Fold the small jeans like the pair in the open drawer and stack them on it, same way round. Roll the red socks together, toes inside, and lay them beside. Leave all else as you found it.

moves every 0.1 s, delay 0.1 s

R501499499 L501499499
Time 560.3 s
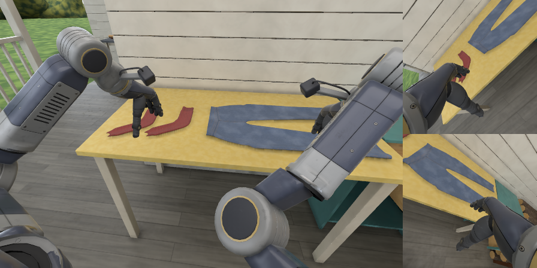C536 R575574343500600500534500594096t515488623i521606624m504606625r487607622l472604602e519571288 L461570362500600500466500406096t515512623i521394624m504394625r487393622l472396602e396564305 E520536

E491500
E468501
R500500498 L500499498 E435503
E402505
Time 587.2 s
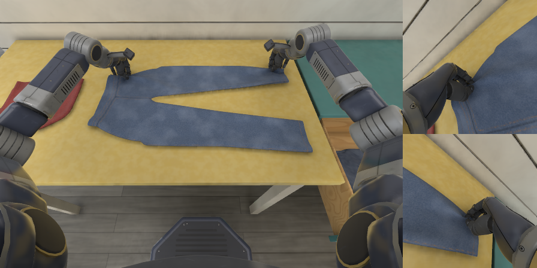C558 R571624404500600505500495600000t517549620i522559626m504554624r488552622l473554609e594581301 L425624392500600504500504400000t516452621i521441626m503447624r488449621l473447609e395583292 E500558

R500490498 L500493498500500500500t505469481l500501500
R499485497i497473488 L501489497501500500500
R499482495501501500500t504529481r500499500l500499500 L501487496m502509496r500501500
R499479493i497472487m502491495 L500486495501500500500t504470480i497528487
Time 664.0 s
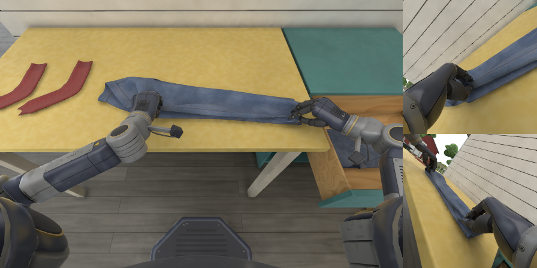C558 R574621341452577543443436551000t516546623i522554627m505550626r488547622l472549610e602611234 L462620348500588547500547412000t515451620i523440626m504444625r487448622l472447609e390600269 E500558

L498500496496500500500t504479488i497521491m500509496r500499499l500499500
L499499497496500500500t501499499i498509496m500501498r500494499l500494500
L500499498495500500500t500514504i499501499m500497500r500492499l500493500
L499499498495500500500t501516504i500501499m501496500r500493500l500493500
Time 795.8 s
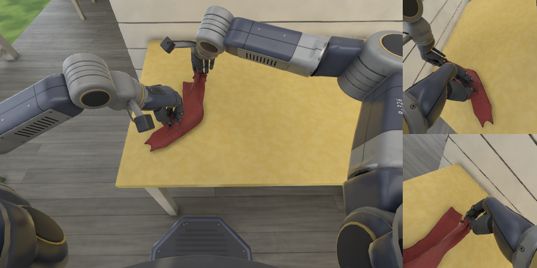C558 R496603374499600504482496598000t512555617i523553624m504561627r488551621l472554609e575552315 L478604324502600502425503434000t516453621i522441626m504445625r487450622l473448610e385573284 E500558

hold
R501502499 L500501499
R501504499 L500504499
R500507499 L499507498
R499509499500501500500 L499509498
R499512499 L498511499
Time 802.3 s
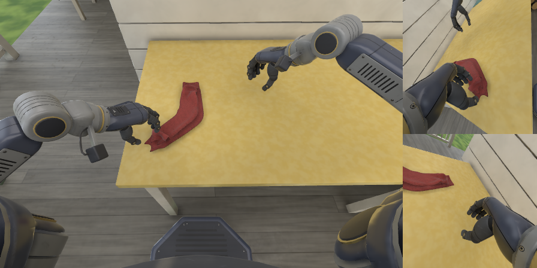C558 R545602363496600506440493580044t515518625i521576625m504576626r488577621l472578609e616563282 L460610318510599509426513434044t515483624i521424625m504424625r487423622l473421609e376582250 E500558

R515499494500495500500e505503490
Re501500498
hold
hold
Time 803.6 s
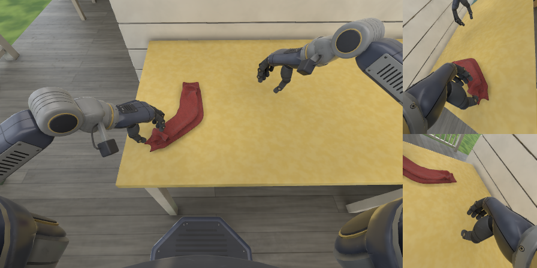C558 R552602360495600505435493576044t515518625i521576625m504576626r488577621l472578609e618564277 L463613321507600506426509434042t515481624i521424626m504424625r487425622l473423609e377582258 E500558

L506510504497500503500t500502500i500501500m500501500
L504511503499500502500
L502512501500500501500
L501511500i500499500
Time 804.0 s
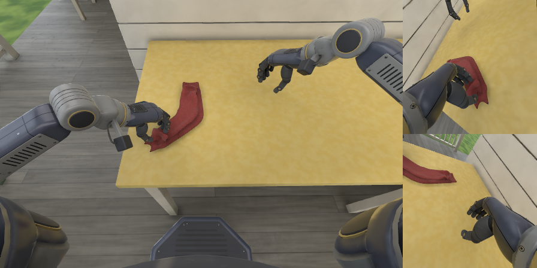C558 R552602360495600505435493576044t515518625i521576625m504576626r488577621l472578609e618564277 L465617323503600502425504434037t515479624i521427625m504426625r487425622l473423609e378582265 E500558

L501509500e501502500
L500508499
L500505499
L500502499
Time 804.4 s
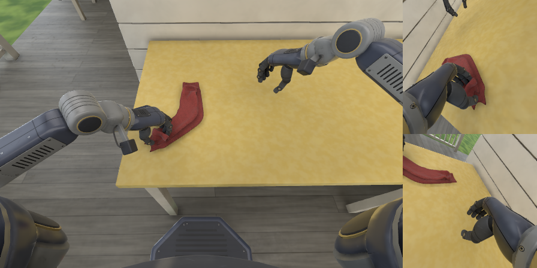C558 R552602360495600505435493576044t515518625i521576625m504576626r488577621l472578609e618564277 L466622323503600502425503434039t515480624i521426625m504426625r487425622l473423609e379583265 E500558

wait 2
L500500499
L500501499
hold
L500501500
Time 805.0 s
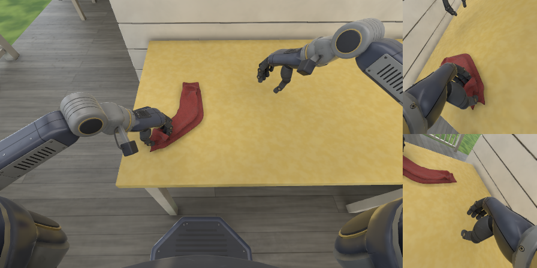C558 R552602360495600505435493576044t515518625i521576625m504576626r488577621l472578609e618564277 L466623323503600502425504434039t515480624i521426625m504426625r487425622l473423609e379584264 E500558

hold
L500501499
hold
L500501499
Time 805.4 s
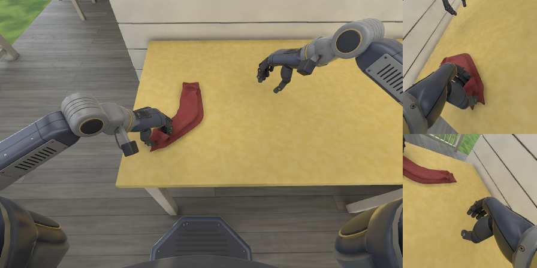C558 R552602360495600505435493576044t515518625i521576625m504576626r488577621l472578609e618564277 L466624323503600502425504434039t515480624i521426625m504426625r487425622l473423609e379584264 E500558

hold
L499501499
hold
L500501499
Lm500500501
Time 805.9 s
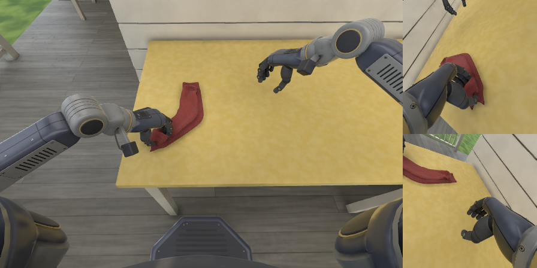C558 R552602360495600505435493576044t515518625i521576625m504576626r488577621l472578609e618564277 L466624323503600503425504434039t515480624i521426625m504426625r487425622l473423609e379585264 E500558

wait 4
Lt500497500i500501500m500501500r500507500l500506500
L500501500t501488498i500506499m500504499
L501501500t500499500i500501500m500501500r500505500
L501501500t501484497i500509499m500505499r500503500l500503500
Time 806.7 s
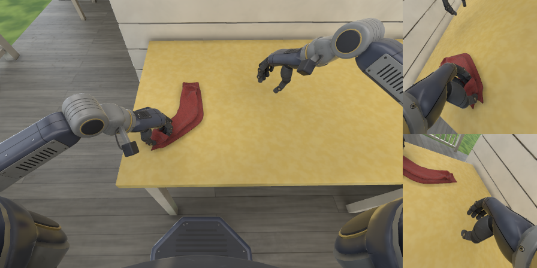C558 R552602360495600505435493576044t515518625i521576625m504576626r488577621l472578609e618564277 L466624324503600503425504434030t516474623i521429625m504428625r487431622l473429609e379585264 E500558

L501501500t503471490i499517496m500509498l500503500
L501502500t504461482i499522493m501513496r500503500l500503500
L501501500t504472485i500518493m501512496r500505500l500505500
L501501500t502484493i500513496m500507499r500506500l500506500
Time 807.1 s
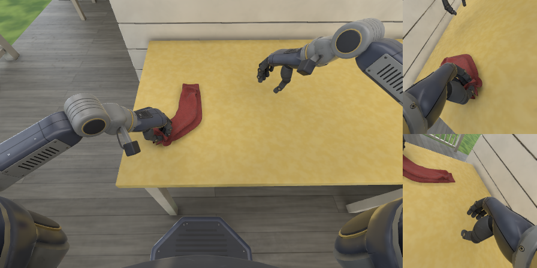C558 R552602360495600505435493576044t515518625i521576625m504576626r488577621l472578609e618564277 L467624324503600502425504434001t517455618i520439623m505439622r487435622l473433609e380585265 E500558

L501501500t502486494
L501501500t501488495i499512497m500504500r500504500l500504500
L501501501t501488495m500505499r500504500l500504500
L501502501t500491497m500504500
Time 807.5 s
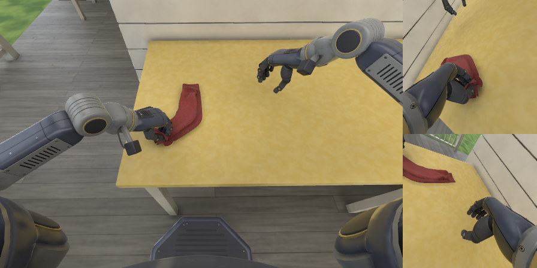C558 R552602361495600505435493576044t515518625i521576625m504576626r488577621l472578609e618564277 L467624324503600502425504434001t517456620i521439624m504441623r487440622l473438609e380585266 E500558

L501502501t501485494i500514496m500505499r500503500l500502500
L501501500l500502500
L501501500t503474487i499519493m501508497r500502500
L501502500t503475486l500502500
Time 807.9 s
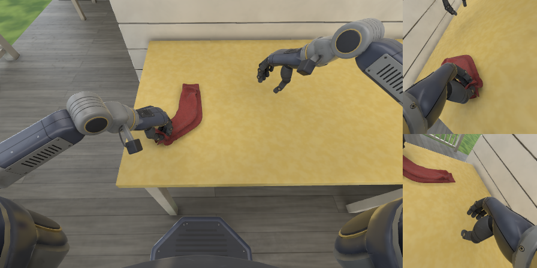C558 R552602361495600505435493576044t515518625i521576625m504576626r488577621l472578609e618564277 L468624325503600502425504434000t517456621i521440625m504442624r487444622l473442609e380585267 E500558

L501502501t503471483i499522491m500510496r500502500l500502500
L501501501t504470482i499524490m500510496
L501501500m500511496r500502500l500502500
L501502500t502470482r500502500l500502500
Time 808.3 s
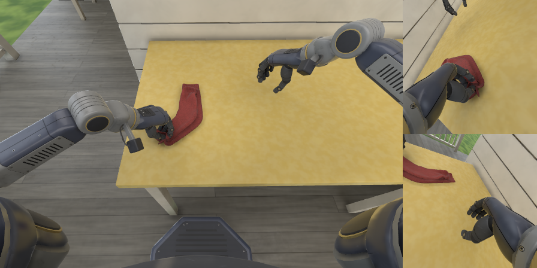C558 R552602361495600505435493576044t515518625i521576625m504576626r488577621l472578609e618564277 L468624325503600502425504434000t519455621i527442625m504445624r487446622l473444609e380585267 E500558

L501502500i493524490m501510496r500502500l500502500
L500501500t503469481i494524489r500502500l500502500
Li494525489
Lt504468480m501510495r500502500
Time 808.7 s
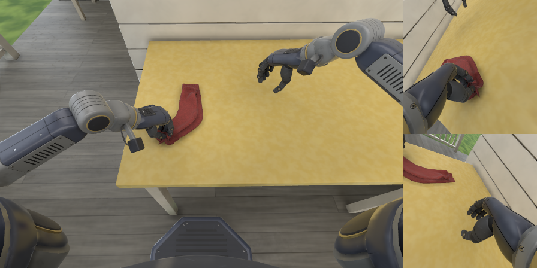C558 R552602361495600505435493576044t515518625i521576625m504576626r488577621l472578609e618564277 L469624326503600502425504434000t517454621i523441626m504446624r487448622l473446609e381585268 E500558

Li497526488l500501500
hold
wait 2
L500498500499500501500
L500495500498500503500
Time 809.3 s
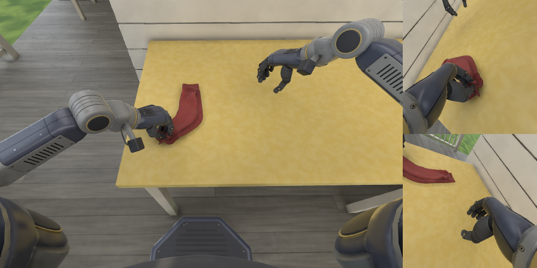C558 R552602361495600505435493576044t515518625i521576625m504576626r488577621l472578609e618564277 L469624326503600502425504434000t517454621i523441626m505446624r487450622l473447609e381585268 E500558

L501493501497500504500
L502489501496500505500
L503487501495500507500m500511495
L503488502494500508500
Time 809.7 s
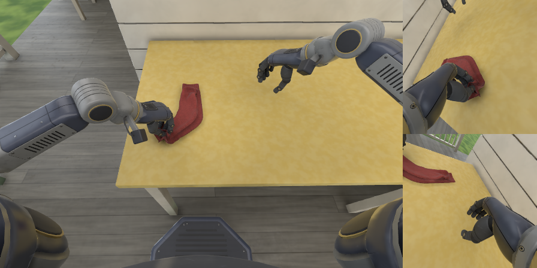C558 R552602360495600505435493576044t515518625i521576625m504576626r488577621l472578609e618564277 L469620326496600497425495434000t518454621i523440626m505446624r487450622l473447609e382581274 E500558

L503489503493500508500i497527488
L504490502493500507500t504468480l500501500
L505492502494500507500
L505493503494500508500t504467480i498528487r500501500
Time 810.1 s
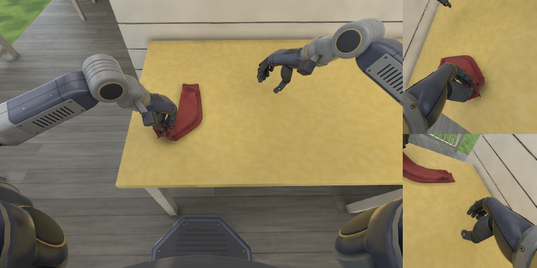C558 R552602360495600505435493576044t515518625i521576625m504576626r488577621l472578609e618564277 L470616327485598486427480435000t517454621i521440626m504446624r487450622l473448610e386572287 E500558

L504495503494500507500
L503496502495500505500
L502498501497500504500t504467479m501512494
L501499500498500503500
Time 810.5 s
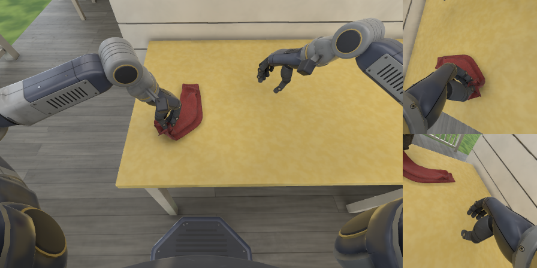C558 R552602360495600505435493576044t515518625i521576625m504576626r488577621l472578609e618564277 L471613328476595479429467438000t517454622i522440627m504446625r487451622l473448609e392567295 E500558

L501500500
hold
hold
hold
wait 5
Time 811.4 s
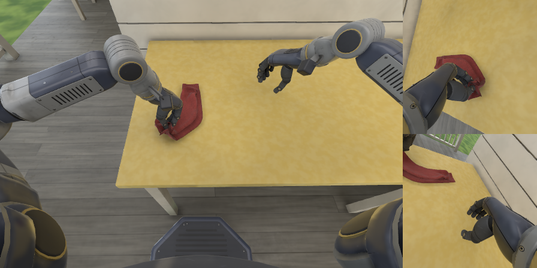C558 R552602360495600505435493576044t515518625i521576625m504576626r488577621l472578609e618564277 L472614328474594477430465438000t518454622i522440627m505446625r487451622l473448609e394566297 E500558

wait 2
L501499501498500502500
L502500502496500504500
L505501504494500506500
L506501506493500509500
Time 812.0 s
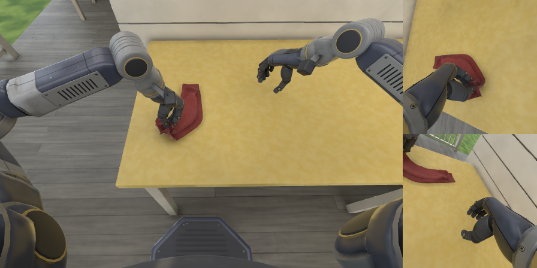C558 R552602360495600505435493576044t515518625i521576625m504576626r488577621l472578609e618564277 L472614329470592473431460439000t518454622i522440627m505446625r487451622l473448609e396565299 E500558

L508502508491500511500e529486523
L509503510489499513500
L510505510488499513500
L510507509489500513500
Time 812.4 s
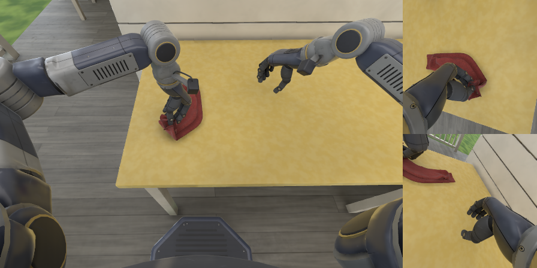C558 R552602360495600505435493576044t515518625i521576625m504576626r488577621l472578609e618564277 L476614333455580460441440447000t518454622i522440627m505446625r487451622l473448609e408560309 E500558

L509509508490501512500
L507509506492501509500
L504508504494500507500
L502506503496500505500
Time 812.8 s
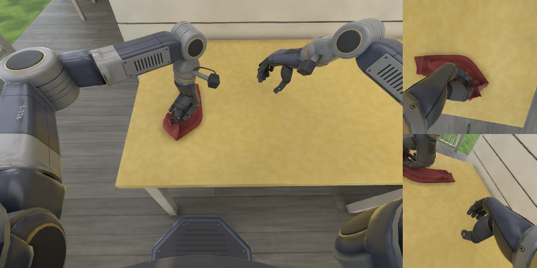C558 R552602360495600505435493576044t515518625i521576625m504576626r488577621l472578609e618564277 L479618336443565449451424457000t518454622i522440627m505446625r487451622l473448609e424560316 E500558

L501504501
hold
hold
hold
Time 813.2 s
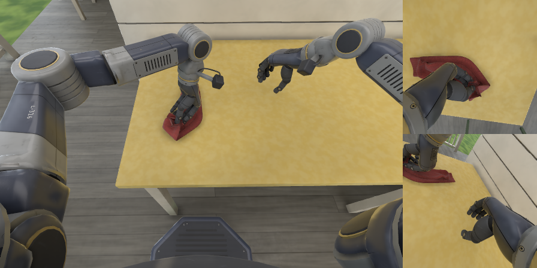C558 R552602360495600505435493576044t515518625i521576625m504576626r488577621l472578609e618564277 L479619336441562448454421459000t518454622i522440627m505446625r487451622l473448609e429561317 E500558

hold
Lt503467479
L500499500t501475487i498523491m499508496r500498500l500499500
Lt499495498i498511496m499501499r500493500l500495500
Lt496509502i497502498m499496500r501492500l499491500
L500498499t496511503i494501499m500495501r500493500
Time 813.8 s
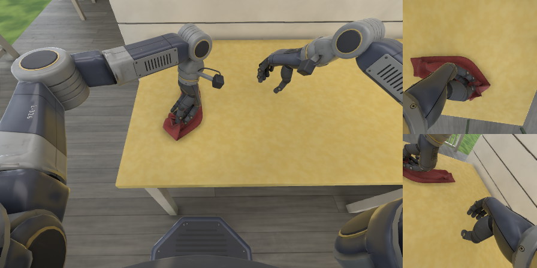C558 R552602360495600505435493576044t515518625i521576625m504576626r488577621l472578609e618564277 L479619337441562448454421459000t518455622i525441627m504446625r487447622l473446609e429561317 E500558

L500498500t497514503i497498499m500492501r500493500l500494500
L500498500t498510501l500495500
L500497500500500501500t500505500i499495500m500495500r500495500l501495500
L501497500t501501499i500497500m500499500
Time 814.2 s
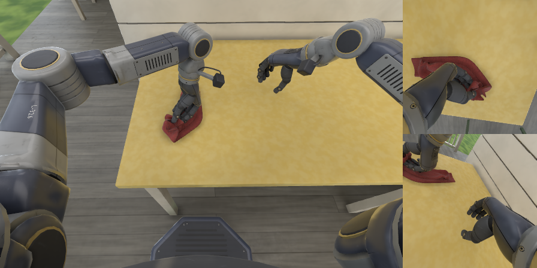C558 R552602360495600505435493576044t515518625i521576625m504576626r488577621l472578609e618564277 L480619337441562448454421459015t514469625i521440625m504438626r487439622l472438609e429560317 E500558

L503496502501500499500t501501500i501497500m500498500r500497500l500497500
L505495505502500497500t500502500i500497500m500498500r500497500l500497500
L507494506502500497500t500502500
L508493506503500497500t500503500i500497500m500497500r500497500l500497500
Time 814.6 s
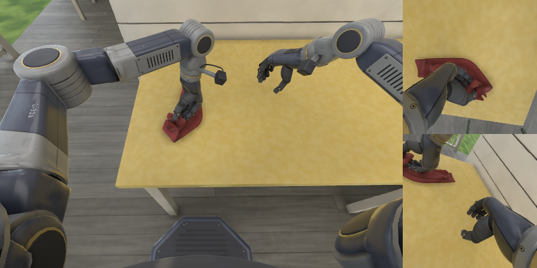C558 R552602360495600505435493576044t515518625i521576625m504576626r488577621l472578609e618564277 L481617338442563449453422458020t515471625i521436625m504436626r487435622l473433609e430560317 E500558

L505492504505500495500
L501491501506500493500t500503500i500497500m500497500r500497500l500497500e486494497
L498489499508500491500m500497500
L497488497510500489500t500503500i500497500m500497500r500497500l500497500
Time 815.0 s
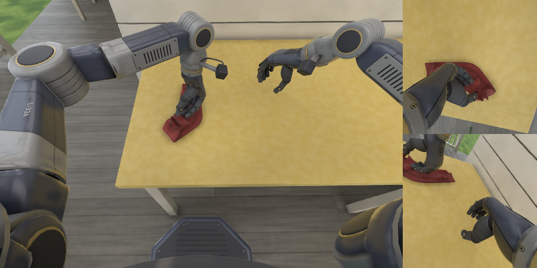C558 R552602360495600505435493576044t515518625i521576625m504576626r488577621l472578609e618564277 L484614341448572454446430452027t515474625i521432625m504432626r487431622l473430609e426557316 E500558

L496487496510500488500t500503500i500497500m500497500r500497500l500497500
L495487496510500488500t500503500i500497500m500497500r500497500l500497500
L495490496510500488500t500504500i500497500m500497500r500497500l500497500
L495493495510499488500i500497500m500497500r500497500l500497500
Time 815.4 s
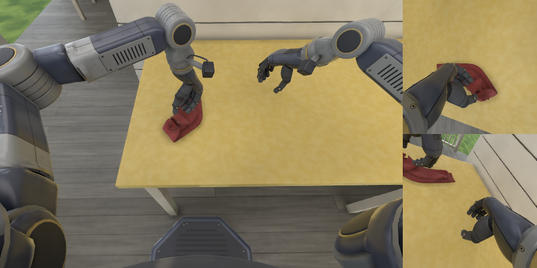C558 R552602360495600505435493576044t515518625i521576625m504576626r488577621l472578609e618564277 L483609340460585465436447444033t515477625i521429625m504429626r487428622l473427609e416557313 E500558

L495496494510500488500t500503500e471509483
L494498494511500488500t500502500i500498500m500498500r500498500l500497500e469509480
L493499493511500487500l500498500
L492500493511500487500t501502500i500498500m500498500r500498500l500498500
